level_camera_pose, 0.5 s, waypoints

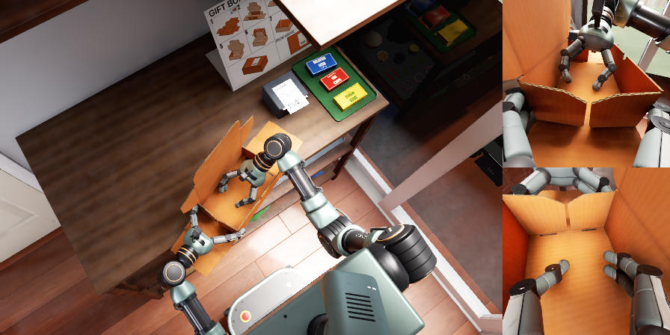R -56 1207 345, -60 64 -47, -69 -12 72, 49, tips 0 -34 145, 12 33 147, -12 33 146. L -90 1187 279, 53 29 79, 83 -1 -55, 126, tips 0 87 136, 12 -81 141, -12 -81 141. Base. Camera 2089, 1 94 34, 100 -1 0
R486802336440564453431488572049t500500500i500500500m500500500 L478797320553529579583499445126t500500500i500500500m500500500 B500500500

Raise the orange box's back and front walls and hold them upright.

R491786341436564456435487575050t500499500m500501500 L474798320557529577580499440126t500481508i500510504m500523508
